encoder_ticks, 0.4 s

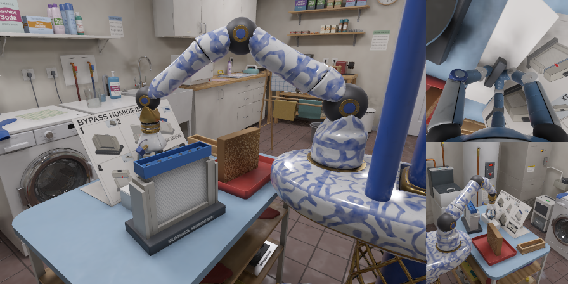R joints -22 52 8 76 -8 52 36, 559 261 899, 0 0 -100, 100 -6 0, 9, tips 0 -17 145, 6 8 141, -5 8 141. Torso joints 586. Base. Camera -58 785 1294, 55 -76 -34, -81 -58 -1
1794,2645,2144,2918,1956,2636,2457,9,0,-17,145,6,8,141,-5,8,141,586,0,0,2048

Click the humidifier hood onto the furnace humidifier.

1796,2642,2145,2921,1956,2637,2456,21,0,13,124,-16,-14,118,17,-14,118,586,0,0,2048
